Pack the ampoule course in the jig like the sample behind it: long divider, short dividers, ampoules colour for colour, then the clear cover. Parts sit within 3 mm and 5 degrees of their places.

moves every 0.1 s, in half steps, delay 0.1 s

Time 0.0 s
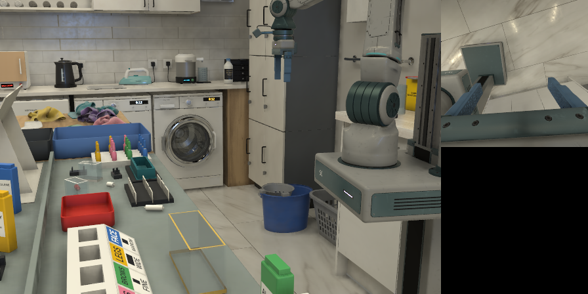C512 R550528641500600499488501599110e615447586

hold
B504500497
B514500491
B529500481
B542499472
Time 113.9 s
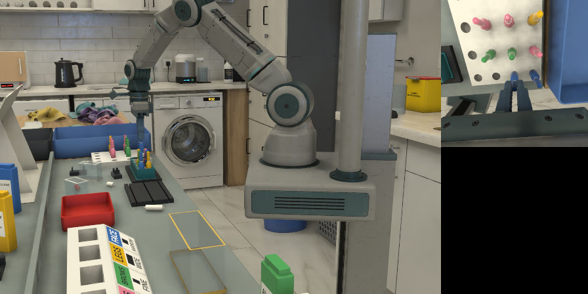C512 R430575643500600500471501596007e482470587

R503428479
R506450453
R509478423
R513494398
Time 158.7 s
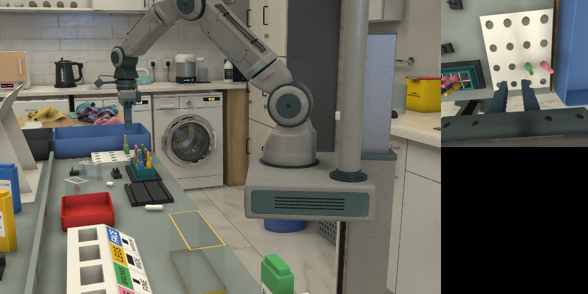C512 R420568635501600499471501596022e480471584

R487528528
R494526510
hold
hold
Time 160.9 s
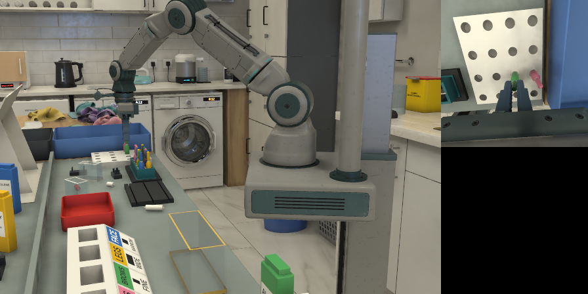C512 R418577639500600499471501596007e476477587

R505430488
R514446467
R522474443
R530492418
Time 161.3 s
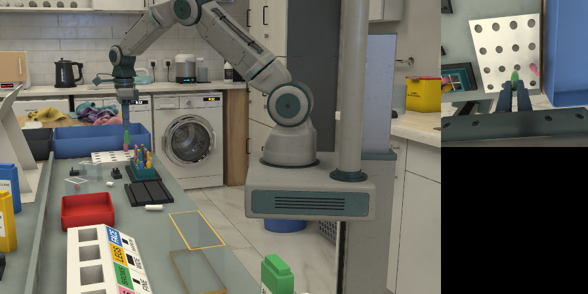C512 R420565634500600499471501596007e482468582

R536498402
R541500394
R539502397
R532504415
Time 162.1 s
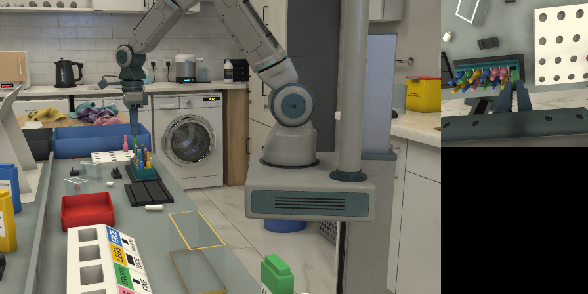C512 R432566603500600500471500596007e495456567

R500506500
hold
hold
hold
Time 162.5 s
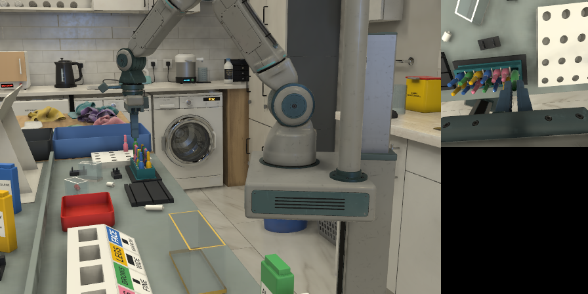C512 R432568602500600499472501596007e494457566

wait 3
R499502498
R497504497
hold
R500504500
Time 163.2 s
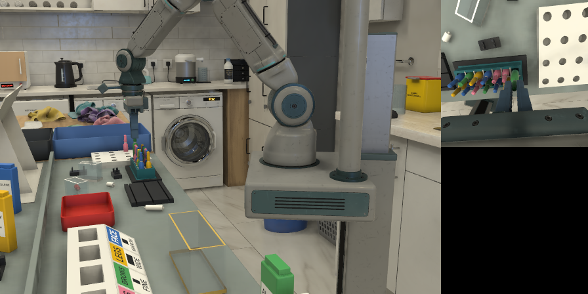C512 R432569602501600499472501596007e493457566

R500506500
R500510500
R500510500
R500510500
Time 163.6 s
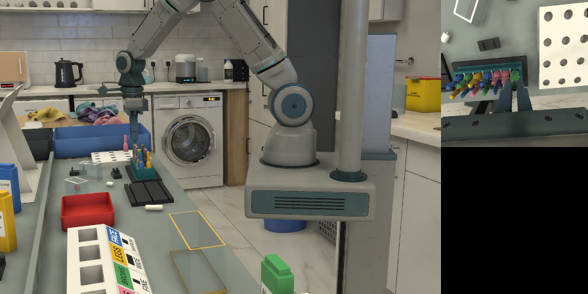C512 R432570602501600500472501596007e492458566

R500510500
R500512500
R500512500
R500512500
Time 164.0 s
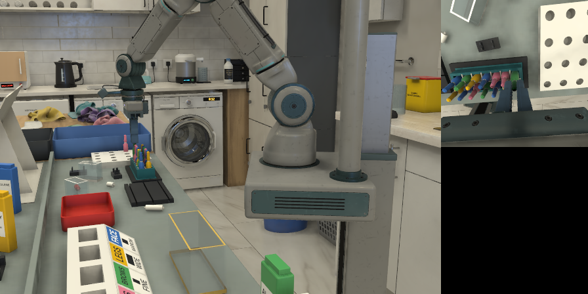C512 R432573602501600499472501596007e491459567

R500512500
R502512499
R502510499
R500508500
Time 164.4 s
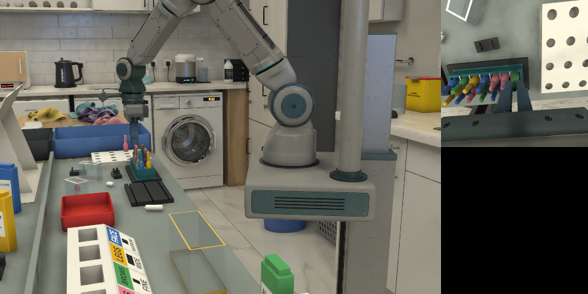C512 R432575602501600499472501596007e490460567

R500506500
R500504500
hold
hold
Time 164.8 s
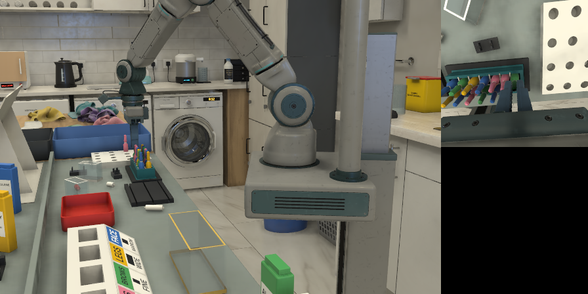C512 R432576602501600499472501596007e489460567

R501500502500500500504
hold
R500500500
hold
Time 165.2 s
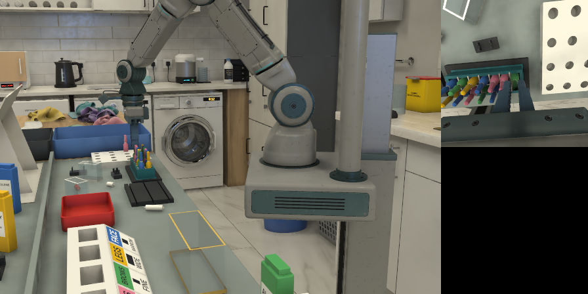C512 R432576602501600499472501596011e489460567

R500496500
R500480500
R501462502
R498458509
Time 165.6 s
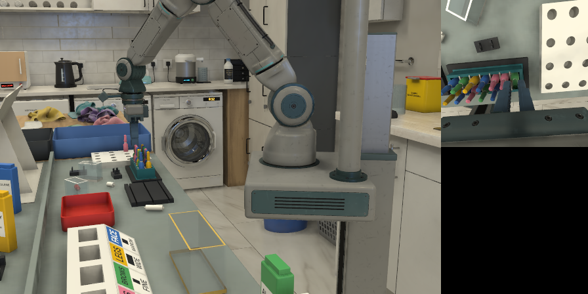C512 R432572602500600500472501596011e491459567

R493466520500500500510
R482482550
R473494579
R463500605
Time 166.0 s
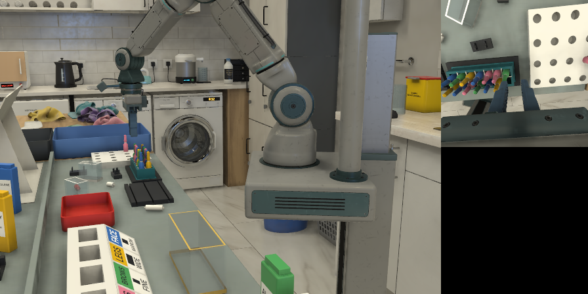C512 R430568609500600500472501596021e492459569

R456500619
R456500625e449558565
R457502623
R463504603
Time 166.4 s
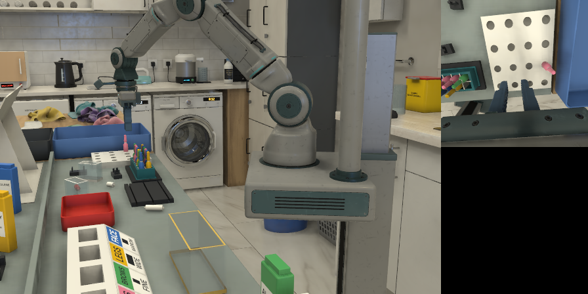C512 R419568637501600499471501596021e479472585

R473510577
R483520548
R493526522
R498518507
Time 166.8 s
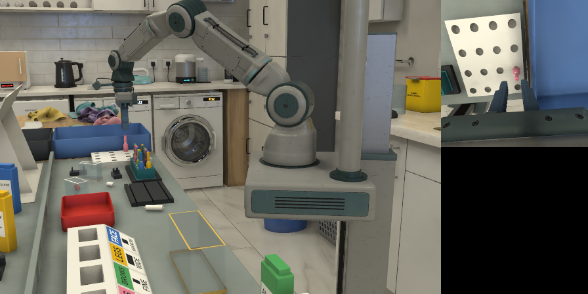C512 R415572649500600499471501596021e475480593

R500506500
R499500498
hold
hold
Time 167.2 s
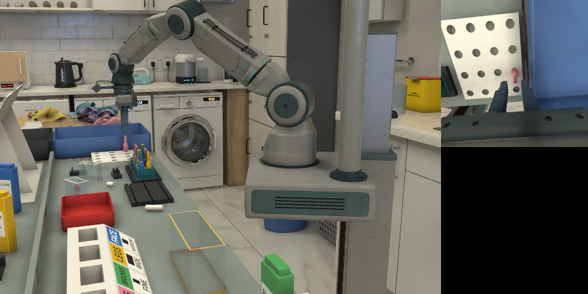C512 R415573649500600499471501596021e475481593

hold
R500512500
R500524500
R498528501
R498522501
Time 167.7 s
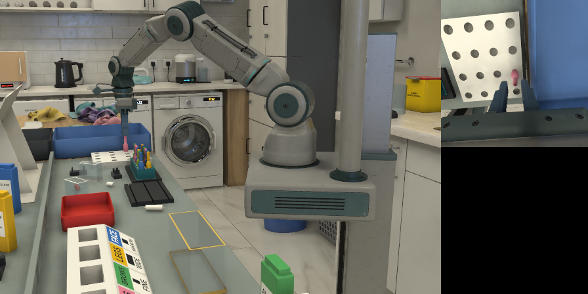C512 R415576649500600499471501596021e474481593

R500514500
R500508500500500500485
hold
hold
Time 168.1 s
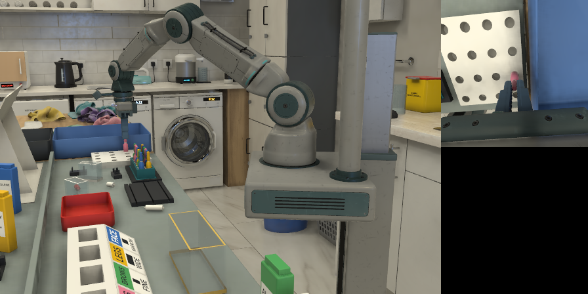C512 R415578649500600499471501596007e473483594

hold
R500496500500500500497
R500478500500500500505
R501456498
R506434490
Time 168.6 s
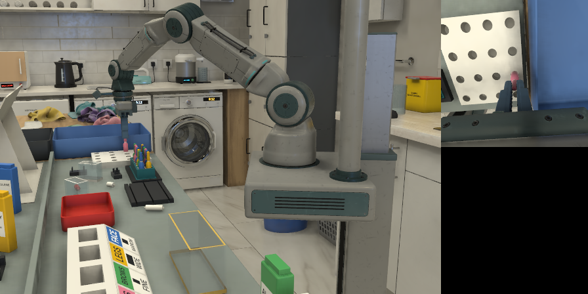C512 R415575649500600499471501596007e475481593

R511426480
R525446452
R536476424
R548494399e542438429
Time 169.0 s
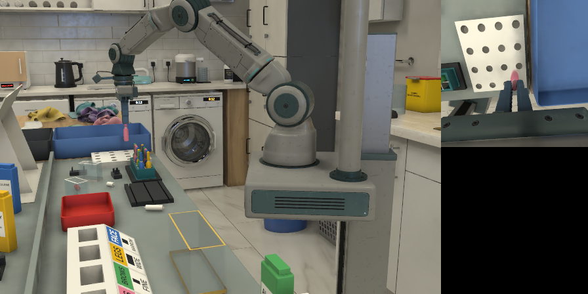C512 R418564644500600499471501596007e479474589

R555498386
R560500381
R557502384
R549506401
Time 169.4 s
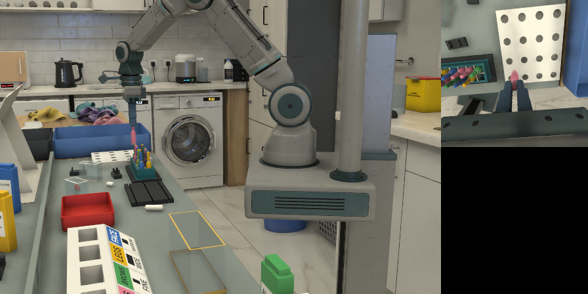C512 R430563618500600500472500596007e493458571

R536512425
R521522455
R510528481
R502520493
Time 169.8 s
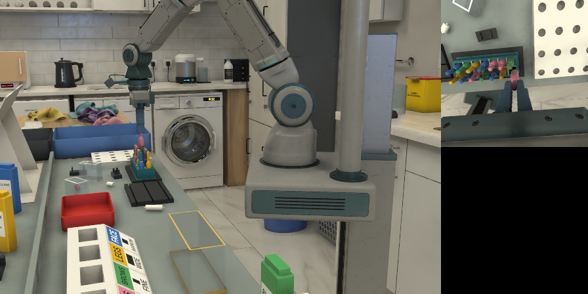C512 R437566604501600500472501596007e497455567

hold
hold
R500500500
hold
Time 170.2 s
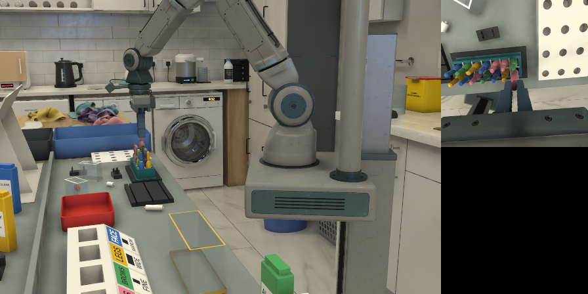C512 R437568604501600499472501596007e497455567

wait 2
R500502500
R498504501
R498508501
R498508501
R500508500
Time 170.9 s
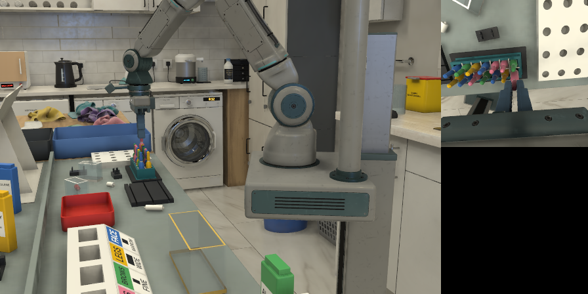C512 R437569604501600499472501596007e496456568

R500510500
R500512500
R500512500
R500510500
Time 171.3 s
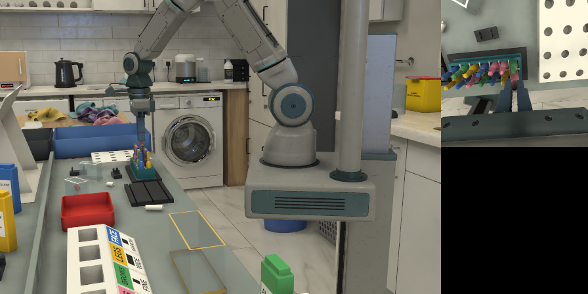C512 R437572604501600499472501596007e494457568

R500510500
R500512500
R500512500
R500510500
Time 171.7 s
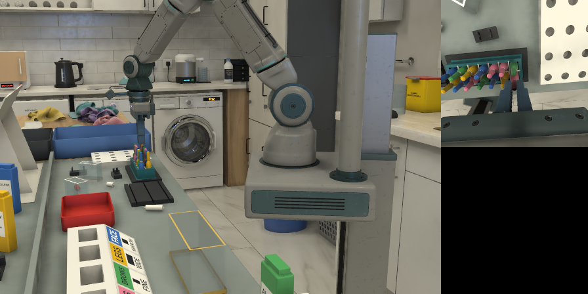C512 R437574604501600499472501596007e493457568

R502510499
R502508499
R500506500
R500504500
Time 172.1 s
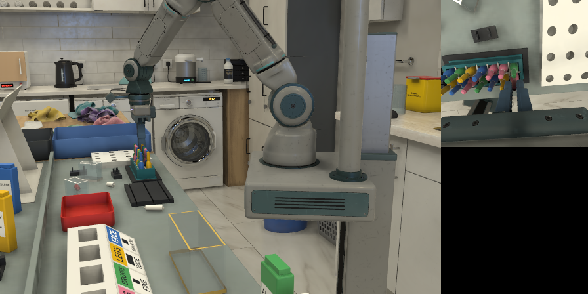C512 R437576604501600499472501596007e492458568

hold
hold
R500502500500500500510
R500502500500500500504
hold
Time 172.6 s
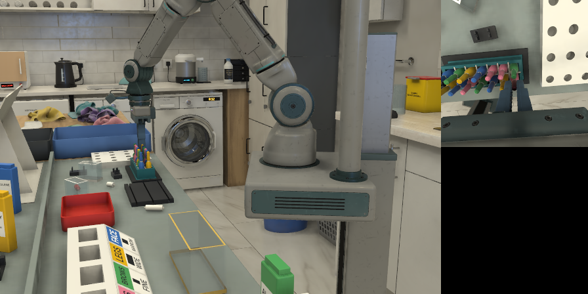C512 R437576604501600499472501596015e492458568

hold
R500488500
R500466500
R502438493500502500500
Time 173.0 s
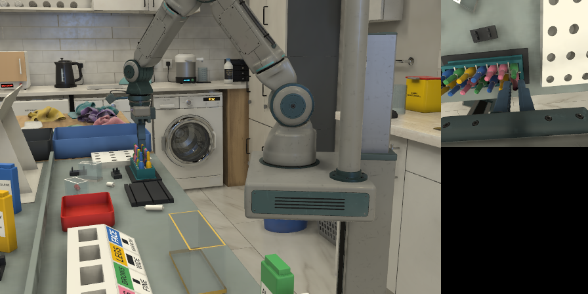C512 R437575604501600499472501596011e494457568

R509412479500506500500
R516412450500514500500
R524440417500522500500
R532472391500528500540
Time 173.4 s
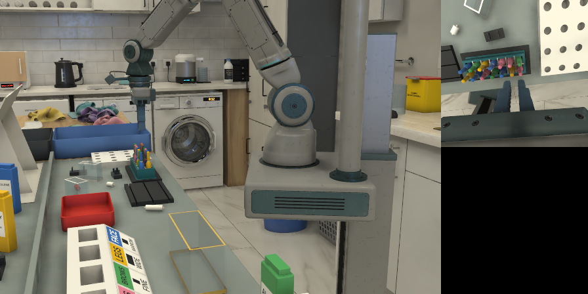C512 R439560599500600499476501597011e503451565

R536492377498530501540
R537498373498532501540
R537500373498534501534
R537500371499534498500
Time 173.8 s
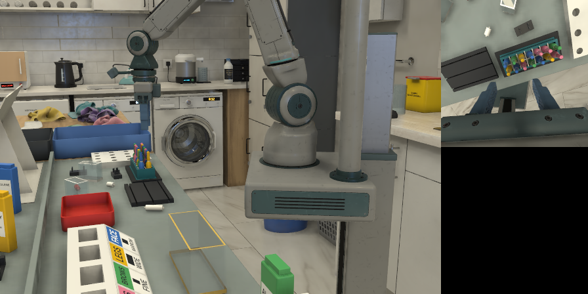C512 R447556571500600499501501600073e519445557

R539500372499534498500
R539500370498534501500
R539500370498534501500
R537500371498534501500
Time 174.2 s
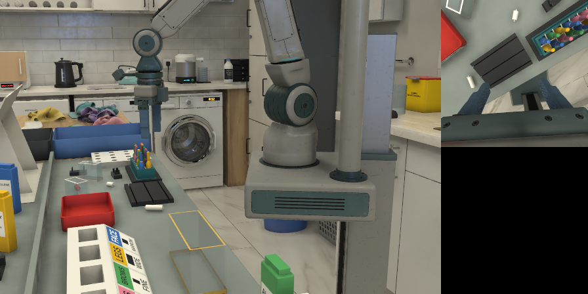C512 R454556547500600500522500598084e525444554

R537500373498534501500e512502468
R537500373498534501500
R539500370498534499500
R539500370498536499500
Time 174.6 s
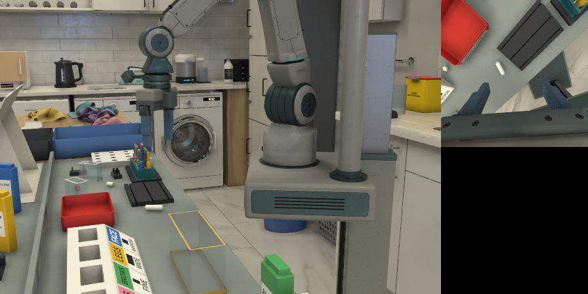C512 R464556516500600500548500588084e528445546

R539500370498534501500
R539500370498534501500
R537498373498534501500
R537500373498534499500
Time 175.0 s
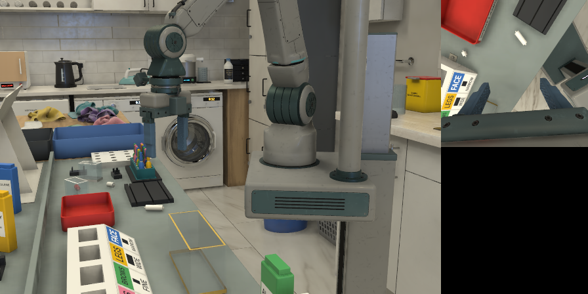C512 R472556489500600500568500573084e527447535

R539500372498534499500
R539500370498534501500
R539498370498534501500
R538500375498534501500e512538420
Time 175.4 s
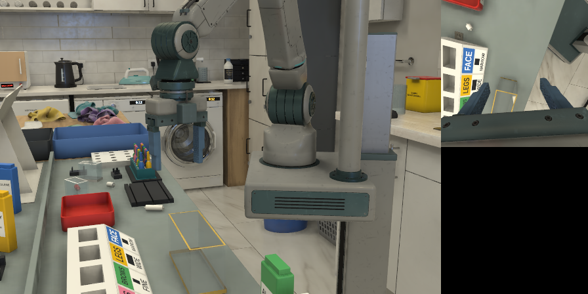C512 R479556465500600500582500557084e527451524

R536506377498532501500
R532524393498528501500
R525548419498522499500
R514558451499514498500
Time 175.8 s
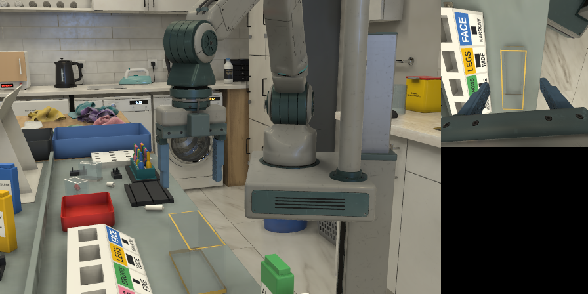C512 R488560438500600500594500535084e529463504

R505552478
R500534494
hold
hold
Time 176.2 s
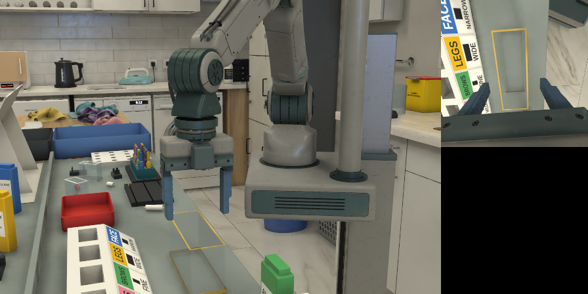C512 R489569433501600500595499530084e529467500

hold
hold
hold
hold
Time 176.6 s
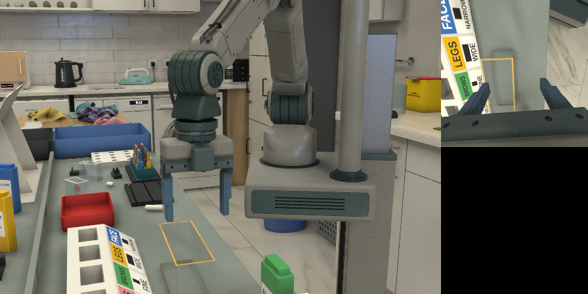C512 R489569433501600499595499531084e528467500

R494478485500502500500
R489460466500504500500
R484474444500506500500
R479504435500508500500
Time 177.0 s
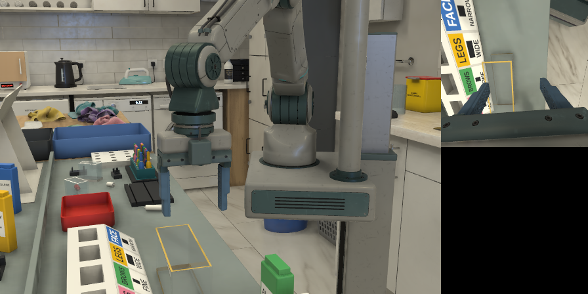C512 R488564428501600499596500529084e527470497

R483530451
R492536475
R500522492498502501500
hold
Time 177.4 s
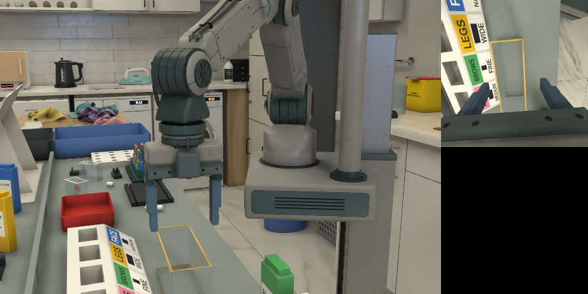C512 R485569420501600500597499526084e525476491

hold
R501500502
hold
hold
R497506490
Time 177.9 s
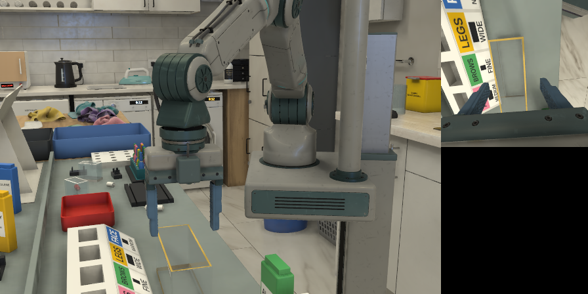C512 R485570420501600499597500525084e525477491

R497512480
R496516478
R497516482
R497524490
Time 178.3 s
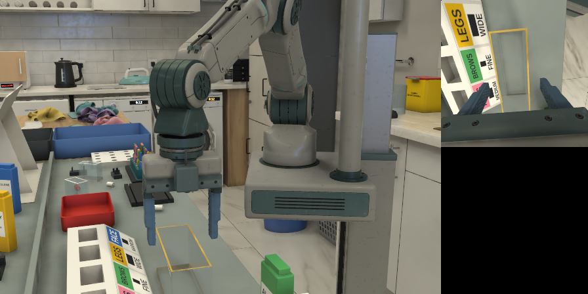C512 R484572416501600499597500525084e524480489

R499532496
R499534498
R500528500
R501518502
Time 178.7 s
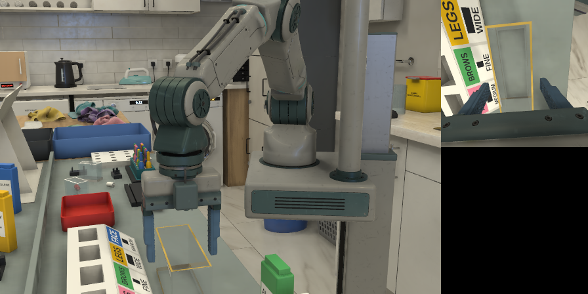C512 R484579415501600499597500525084e523484486

R501510502
hold
hold
R500498500500500500470
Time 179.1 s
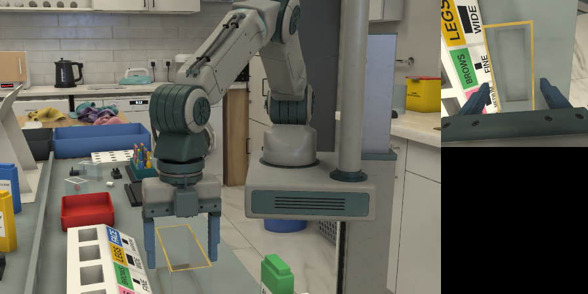C512 R484581415501600499597500525084e523485486

hold
hold
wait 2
R500492500500500500495
R500482500
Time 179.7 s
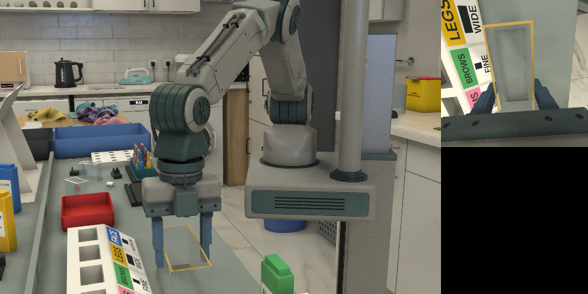C512 R484580415501600499597500525058e523485486

R501468502
R501462502
R500460500
R500466500
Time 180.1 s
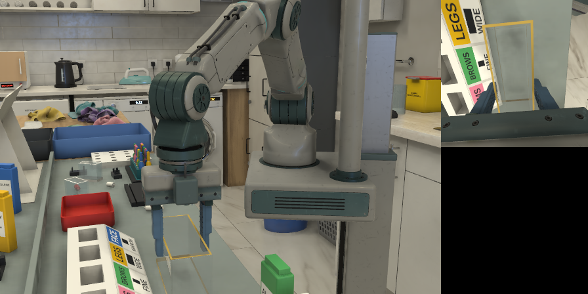C512 R484575415501600499597500525058e524482487

R500476500
R501486502
R500492500
hold
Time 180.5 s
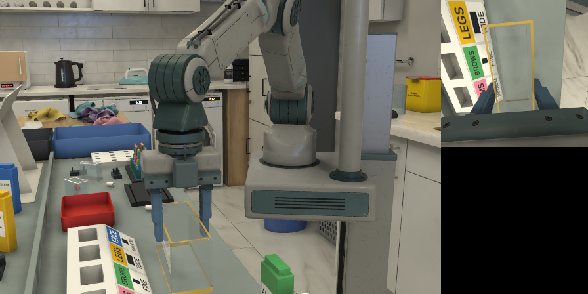C512 R484570415501600499597500525058e524480488

hold
hold
R501480502
R501456502
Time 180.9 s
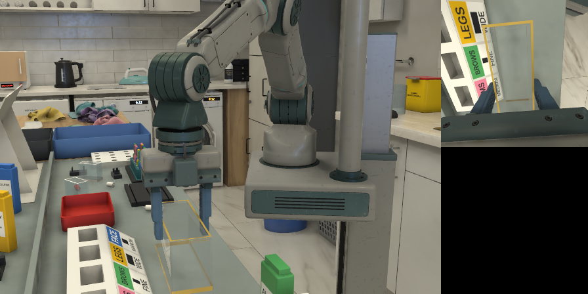C512 R484569415501600499597499525058e524481488

R499424502
R499406504
R495414520
R489440544
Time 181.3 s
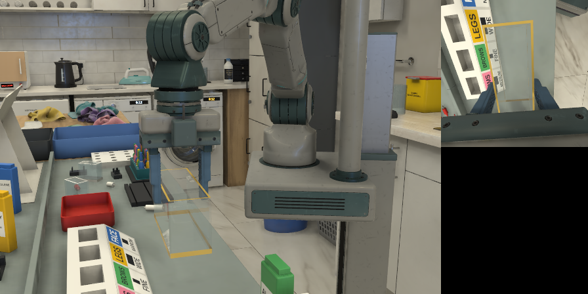C512 R484551416501600499597500525058e525474493

R480470575
R474488600
R470498617
R470500623
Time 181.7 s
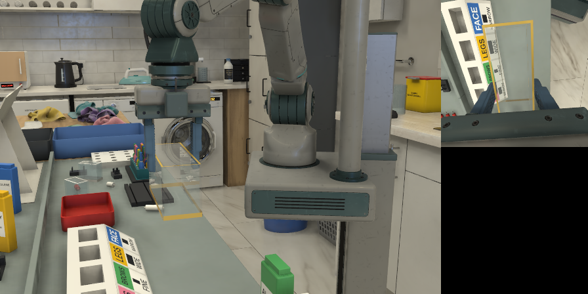C512 R479547435501600499597500525058e526462506

R471500625
R468500624502498499500
R468500624
R468500624
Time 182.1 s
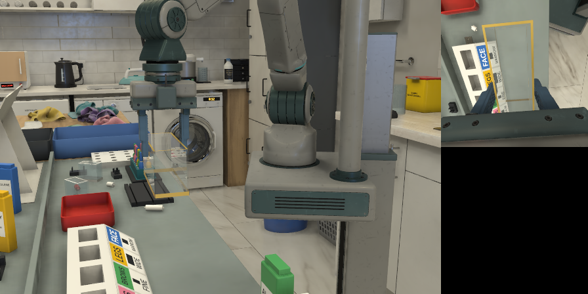C512 R472548462501600499597500526058e526453522

R471498625
R469498626
R468500624
R468500624502498499500
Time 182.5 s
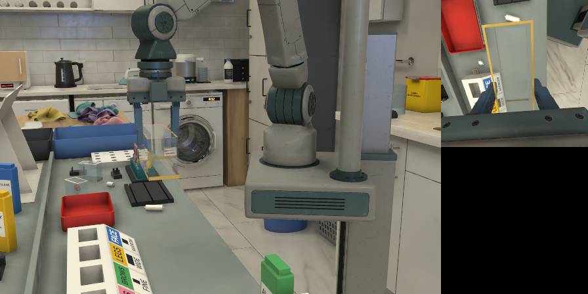C512 R465548488501600499597500526058e527447536

R470500623
R470500623
R468500624
R469500626
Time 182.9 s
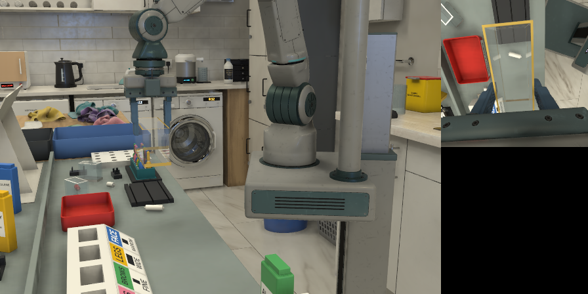C512 R459548511501600499596500527058e528445544

R471500625
R470498623
R468500624502498501500
R468500624
